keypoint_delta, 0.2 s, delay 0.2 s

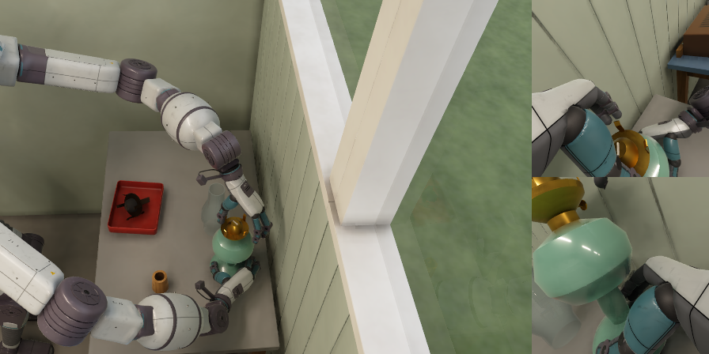R 46 1521 914, -22 49 84, 93 -14 33, 81, tips 30 8 154, 30 104 155, 9 116 154. L 60 1311 908, -12 99 -11, -89 -6 45, 95, tips 24 -1 154, 30 -116 154, 6 -116 154. Base. Camera 2292, 8 76 64, 99 -10 0

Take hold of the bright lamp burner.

R499509500513498503486505493t492504500i500500500m497493500 L484501495505505488531498532t498502499i500500500m500500500 B500500500
